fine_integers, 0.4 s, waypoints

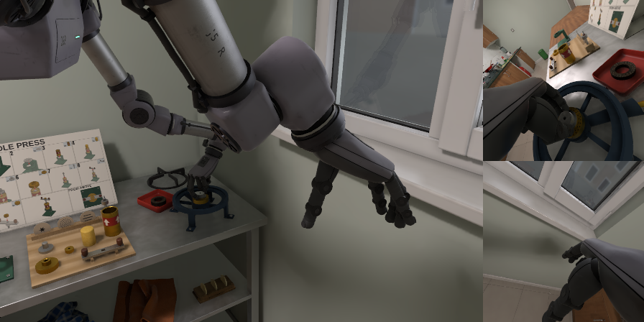R 487 -386 412, 0 0 -100, 100 0 0, 96, tips 15 -12 123, 26 105 124, 5 106 125, -16 106 122, -40 102 103. L 340 383 87, 1 -1 -100, 83 55 0, 25, tips 15 -27 124, 22 -66 125, 5 -69 126, -12 -43 56, -28 -40 51. Base. Camera 253 -793 674, 19 91 -37, 98 -21 -1
48723,-38632,41165,22204,22204,-23,9600,1500,-1205,12306,2592,10543,12444,500,10634,12532,-1610,10619,12174,-3972,10202,10318,34025,38343,8662,14834,27569,-85,2485,1471,-2730,12418,2213,-6561,12523,500,-6867,12609,-1177,-4276,5560,-2774,-4014,5082,0,0,0

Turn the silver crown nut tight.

48670,-38617,41160,22213,22216,0,9600,1499,-1201,12307,2591,10539,12445,500,10631,12533,-1610,10615,12175,-3972,10200,10320,34012,38351,8662,17767,25886,-89,982,1580,-3828,12119,2112,-5858,12323,500,-5959,12208,-1166,-4280,5552,-2753,-4022,5075,18,5,-1
